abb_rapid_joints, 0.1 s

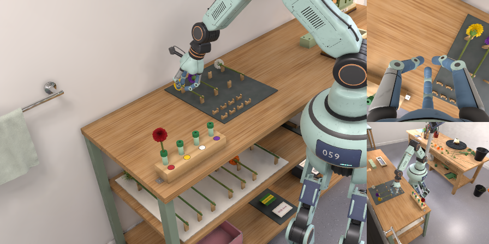R joints 85 33 105 33 18 92, 45 -598 147, 8 -42 -90, -90 36 -25, 19, tips 0 -18 147, 15 9 146, -15 9 146. Torso joints 273. Base. Camera 1222 197 1001, -67 -46 -59, -51 86 -10
MoveAbsJ [85.1,32.9,105.3,32.6,18.2,92.4], vmax, fine, tool0;
g_MoveTo 19.0;
Set_thumb [0.0,-17.7,146.7];
Set_index [15.2,9.2,146.3];
Set_middle [-14.7,8.7,146.2];
Set_torso [273.4];
Set_base [0.0,0.0,0.0];

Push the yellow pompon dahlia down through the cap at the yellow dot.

MoveAbsJ [91.6,41.5,89.2,23.3,37.2,95.5], vmax, fine, tool0;
g_MoveTo 19.2;
Set_thumb [0.0,-18.2,146.7];
Set_index [15.2,9.3,146.3];
Set_middle [-15.2,9.0,146.2];
Set_base [0.0,0.1,0.0];
